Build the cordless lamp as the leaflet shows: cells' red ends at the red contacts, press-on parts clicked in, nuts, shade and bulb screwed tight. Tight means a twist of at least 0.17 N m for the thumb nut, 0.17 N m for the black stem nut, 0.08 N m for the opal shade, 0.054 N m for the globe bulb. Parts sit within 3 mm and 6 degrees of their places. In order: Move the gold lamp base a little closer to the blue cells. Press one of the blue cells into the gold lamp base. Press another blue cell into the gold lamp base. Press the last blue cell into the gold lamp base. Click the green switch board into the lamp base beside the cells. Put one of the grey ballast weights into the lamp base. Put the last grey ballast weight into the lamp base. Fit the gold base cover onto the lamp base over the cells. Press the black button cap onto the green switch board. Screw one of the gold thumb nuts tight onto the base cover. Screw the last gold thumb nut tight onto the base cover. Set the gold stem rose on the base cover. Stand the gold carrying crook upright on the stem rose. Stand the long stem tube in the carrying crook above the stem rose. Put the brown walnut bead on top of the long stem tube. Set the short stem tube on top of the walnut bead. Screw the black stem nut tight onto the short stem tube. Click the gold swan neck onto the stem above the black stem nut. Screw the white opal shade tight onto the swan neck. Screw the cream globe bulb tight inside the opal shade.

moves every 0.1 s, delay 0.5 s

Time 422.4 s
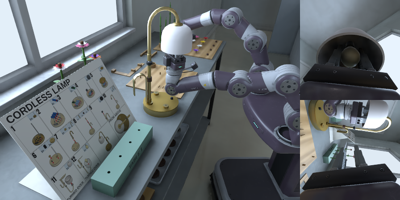C533 R521599534458506410526405482026e602575553 L526570478500400500446500584045e588612454

L503499498499447500500
Re498501500 L503499498499446500500e502503499
L503499499500447501500
L503499499500447501500
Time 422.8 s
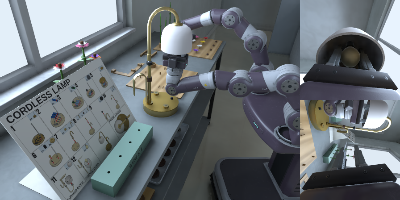C533 R521599534458506410526405482026e602575553 L526570477500400500402500518045e589612454

L503499499499447501500
L503499500499446500500
L502499500499446500500
L502499500499447501500
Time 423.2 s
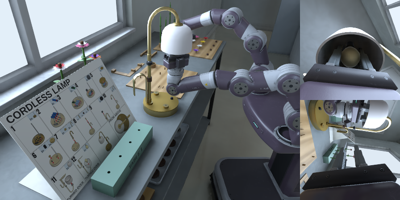C533 R521599534458506410526405482026e602575553 L527569477500400500414500449045e590612454

L502500500499447501500
L501500500499446500500
L501500500499447500500
L500500500499447500500
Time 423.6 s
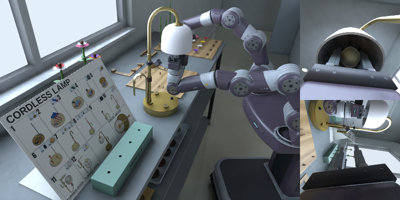C533 R521599534458506410526405482026e602575553 L527569478500400499478501403045e590612454

L500500500499447499500
L500500499499447499500
L500500499500446500500
L500499499500446500500
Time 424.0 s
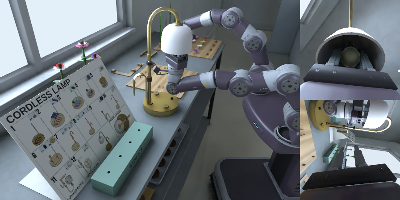C533 R521599534458506410526405482026e602575553 L527569479501400499556501417045e589612455

L500499499500447500500
L500500498500447500500
L500500498500450500500
L500500498500469500500
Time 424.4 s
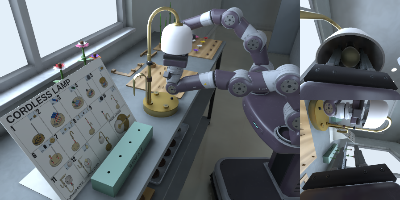C533 R521599534458506410526405482026e602575553 L527569479501400500599501483045e589612455

L501500499500489500515
L501500499
L501499499500505500500
L502498499500524500500
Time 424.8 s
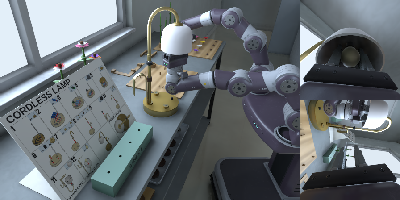C533 R521599534458506410526405482026e602575553 L526569479500400500574500568045e588612455

Re499500501 L502499499500543500500e500504500
L502499500500551500500
L502499500501553500500
L503499499501554500500
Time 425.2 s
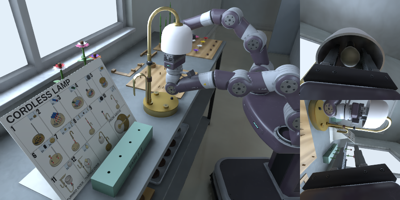C533 R521599534458506410526405482026e602575553 L526569479500400500561500580060e588612455

L503499499500554500500
L503499498500553500500
L503499498500553500500
L502499498500553500500
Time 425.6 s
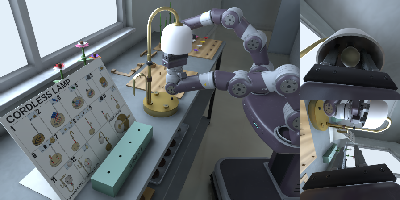C533 R521599534458506410526405481026e602575553 L526569479500400500593500538060e589613455

L502499498501553499500
L502499497501553499500
L502499497500554500500
L501499497500553500500
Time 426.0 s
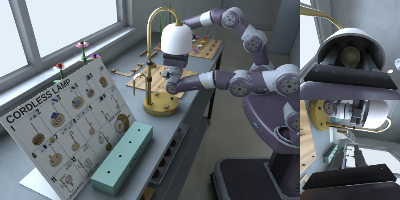C533 R521599534458506410526405482026e602575553 L527569479501400500591500458060e589612455

L501499498500553500500
L501499498501553500500
L500499497501553500500
Re499500500 L500499498500553500500e500504499
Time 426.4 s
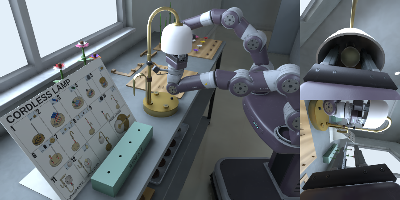C533 R521599534458506410526405482026e602575553 L527569478500400500532500405060e590612454

L500499498500553500500
L501499498500554500500
L500499498500554500500
L500499499501553500500
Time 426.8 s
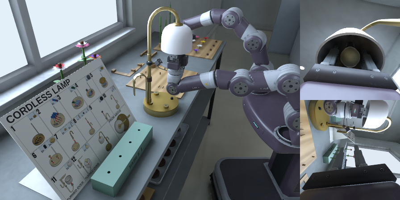C533 R521599534458506410526405482026e602575553 L527569478500400500453500412060e589611454

L500499499501553500500
L500499499500553500500
L500499499500553500500
L500499500501553500500
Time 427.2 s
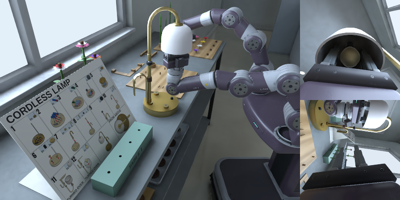C533 R521599534458506410526405482026e602574553 L527569477500400500403500474060e589612454

L501499500501554500500
L501499500500553500500
L501498500500549500500
L501499499500531500500
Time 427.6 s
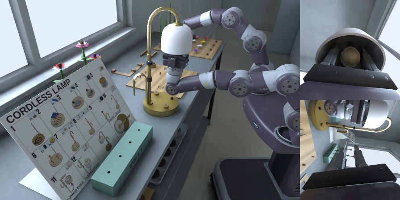C533 R521599534458506410526405482026e602574553 L526569477500400500420500560060e589612454

L502499499500511500481
hold
hold
hold
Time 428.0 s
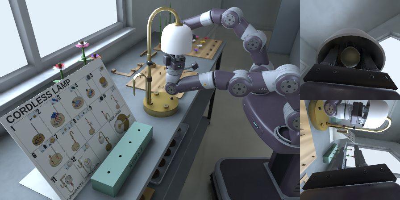C533 R521599534458506410526405482026e602574553 L526569478500400500479500598060e588612454

hold
hold
L501499498501477500500
L501499497500454500500
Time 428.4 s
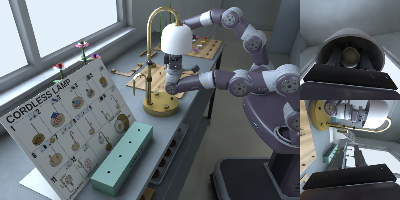C533 R521599534458506410526405482026e602574553 L526569478500400500507500600045e588612454

L501499497500447500500
Re498501500 L501499497500447501500e500504500
L501499497500447501500
L502499497500447500500
L502499497500446500500
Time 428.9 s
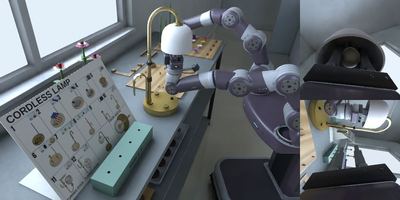C533 R521599534458506410526405482026e602574553 L526569478500400500483500598045e588612454

L502499498500446500500
L502499498500447500500
L502499498500447501500
L502499498499447500500
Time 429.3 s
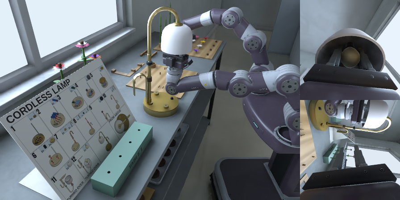C533 R521599534458506410526405482026e602574553 L526569478500400500417500556045e589612454

L502499498499447500500
L502499499500446501500
L502500499500446501500
L502500499499447500500
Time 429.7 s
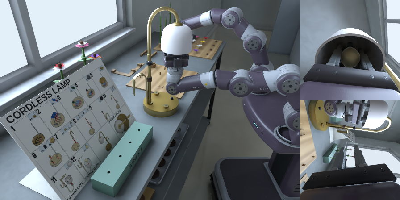C533 R521599534458506410526405482026e602574553 L527569477500400500403500478045e589612454

L502500499499447500500
L502500499499447501500
Re499500500 L501500500499447500500e499505500
L501500500499446500500
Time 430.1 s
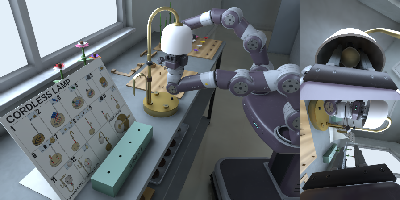C533 R521599534458506410526405482026e602574553 L527569478500400499450500413045e589611454

L501500500499446500500
L500500499499447500500
L500500499500447500500
L500500499500446500500
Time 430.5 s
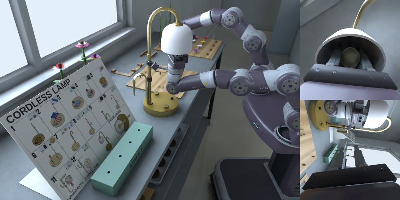C533 R521599534458506410526405482026e602574553 L527569478501400499528501404045e589611454

L500500499500446500500
L500500499500447500500
L500500499500447500500
L500500498500447500500
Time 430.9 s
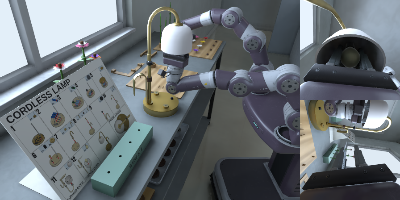C533 R521599534458506410526405482026e602574553 L527568479501400500593501464044e589612454

L500500498500450500500
L500500498500469500500
L500500499500489500516
hold
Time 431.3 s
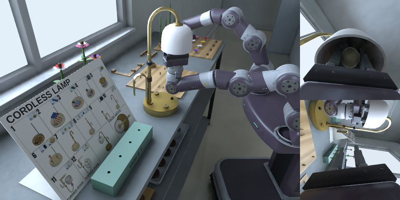C533 R521599534458506410526405482026e602574553 L526568479501400500590500543044e589612455

L501499499500504500500
L502498499500523500500
L503499499500542500500
L503499500501551500500
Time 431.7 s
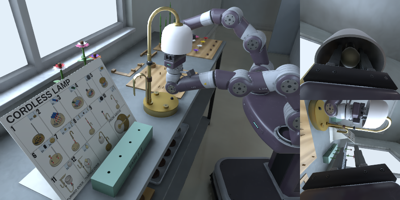C533 R521599534458506410526405482026e602574553 L526569478500400500560500580059e588612455

L502499500501552500500
L502499499500552500500
L503499498500552500500
Re499500500 L503499498500552500500e502503500
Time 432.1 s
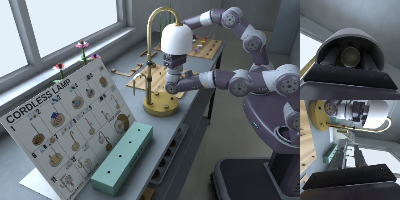C533 R521599534458506410526405482026e602574553 L526569478500400500583500556060e589612454

L502499499501552500500
L502499499501552499500
L502499498500552500500
L502499497500552500500
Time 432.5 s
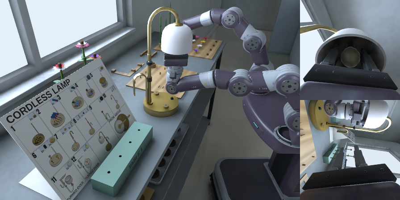C533 R521599534458506410526405482026e602574553 L527569479500400500598500480060e589611454

L502499497500552500500
L502499498500552500500
L501499498500551500500
L500499497501551500500
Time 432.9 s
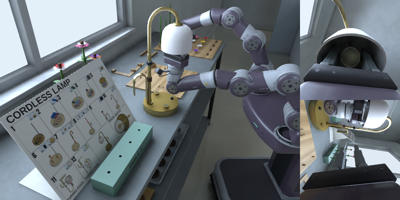C533 R521599534458506410526405482026e602574553 L527569478500400500555500416060e589612454

L500499497501552500500
L501499498500552500500
L501499498500548500500
L501499498500530500500
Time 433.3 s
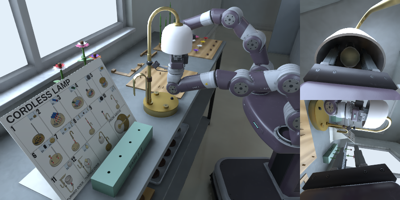C533 R521599534458506410526405482026e602574553 L527568478500400500479500402060e590611454

L501499499500510500480
L501499499
hold
hold
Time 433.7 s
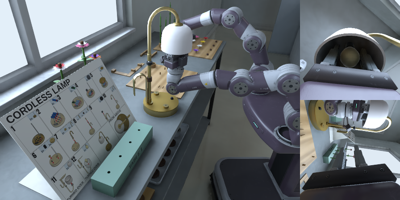C533 R521599534458506410526405482026e602574553 L527568477500400500417500445060e589611454

hold
hold
L501499499500479500500
L501499499500459500500
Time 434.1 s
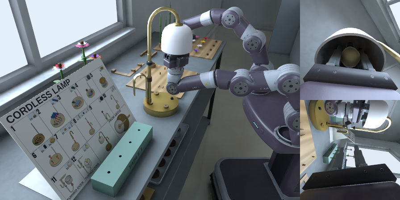C533 R521599534458506410526405482026e602574553 L527568477500400500412500452045e589611454

L501499499500452500500
L501499499500451500500
Re500500500 L501499499500451500500e500504500
L501499499499450500500
L501499499499450500500
L501499499499451501500
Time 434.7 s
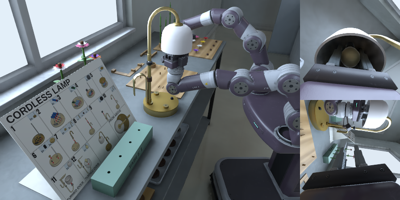C533 R521599534458506410526405482026e602574553 L527568478500400500438500422045e589611454

L500499499499451501500
L500499499499454500500
L500499499500471500500
hold
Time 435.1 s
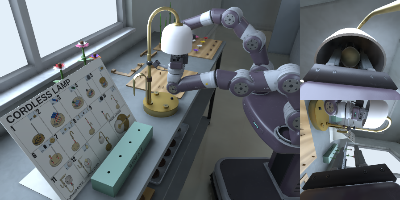C533 R521599534458506410526405482026e602574553 L527568478500400500508500400045e590612454

L501499498500498499500
hold
hold
L501499498500494500500
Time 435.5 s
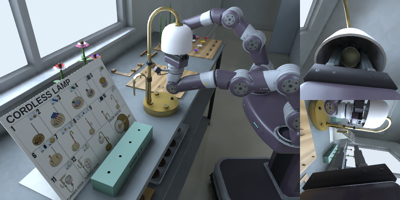C533 R521599534458506410526405482026e602574553 L527568478501400500569501427045e589612454

L500499498500489500500
L500499498500492500500
hold
L502499499500499500500
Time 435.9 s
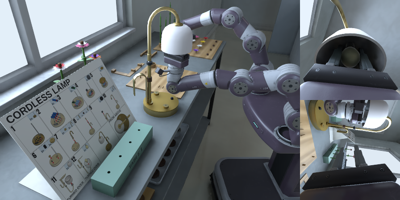C533 R521599534458506410526405482026e602574553 L527568478500400500572501430045e590612454

hold
hold
hold
hold
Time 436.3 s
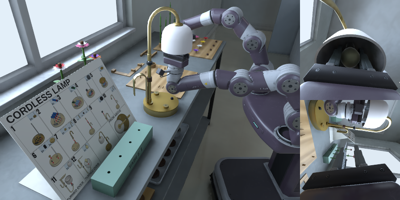C533 R521599534458506410526405482026e602574553 L527568478500400500578501438044e589612454

L501499499500493500500
L501499499500488500500
L502499499500491500500
L502499500
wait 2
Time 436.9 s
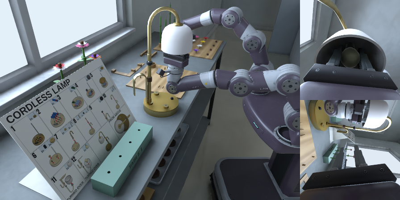C533 R521599534458506410526405482026e602574553 L527568478500400500579500439044e589612454

L502499500500499500518
hold
hold
hold
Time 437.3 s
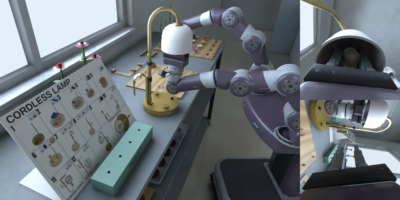C533 R521599534458506410526405481026e602574553 L527568478500400500584500446044e589612454

L501499498500508500500
L501499498500523500500
L502499498500534500500
L502499498500538500500
L502499498501538500500
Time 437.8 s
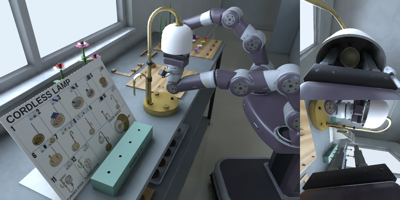C533 R521599534458506410526405482026e602574553 L527568478500400500585500447062e589612454

L502499498501538500500
L501502499500534498500
L501506499499526494500
Re498501500 L501511499497521486500e521494493
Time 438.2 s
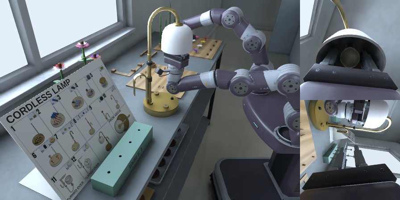C533 R521599534458506410526405482026e602574553 L527568478500400500565500424062e590611454

L501517500495519478500e533489488
Re499504500 L501524500493514473500e537478486
Re499505500 L501529500491506470500e536468486
Re500504500 L503534498489501470500e535464486
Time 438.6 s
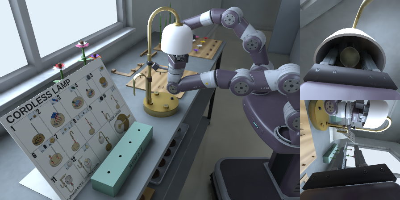C533 R521599534458506410526405482026e602574553 L527569478499400500515500401062e590611454

Re500502500 L509536495489500471500e531463488
Re500503500 L518531492491500478500e527466490
L529517489495500488500
L530506488498500495500
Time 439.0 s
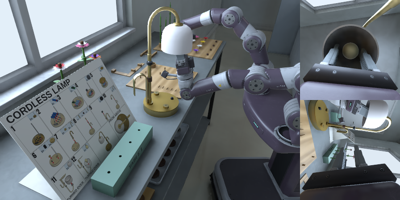C533 R521599534458506409526405482026e602574553 L527576478470405511485493401061e603604449

L523500491
L514497494
hold
hold
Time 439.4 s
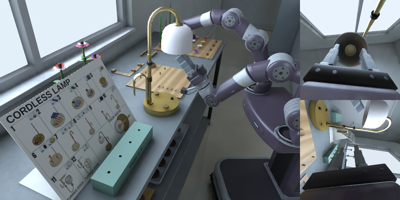C533 R521599534458506409526405482026e602576553 L531592477435428525479485403062e618589444

hold
hold
hold
hold
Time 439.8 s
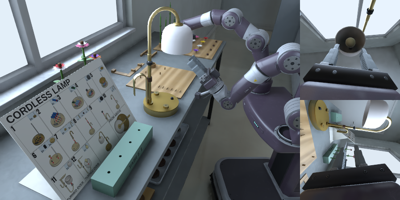C533 R521599534458506410526405482026e602576553 L541594473431433526478485404062e622580442

hold
hold
hold
hold
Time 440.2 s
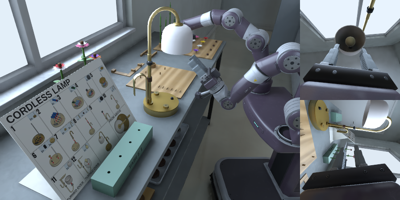C533 R521599534458506410526405482026e602576553 L541593473432432526479485404062e621580442

hold
hold
hold
hold
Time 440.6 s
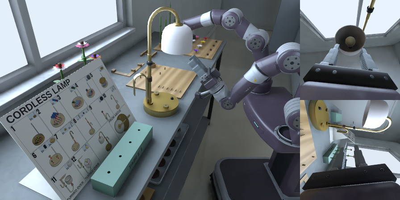C533 R521599534458506410526405482026e602576553 L541593473432432526479485404062e621580442

hold
hold
hold
hold
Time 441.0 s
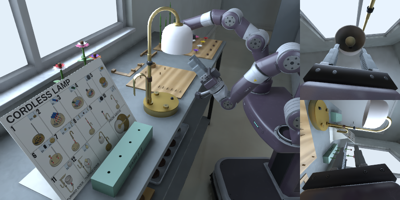C533 R521599534458506410526405482026e602576553 L541593473432432526479485404062e621580442

done
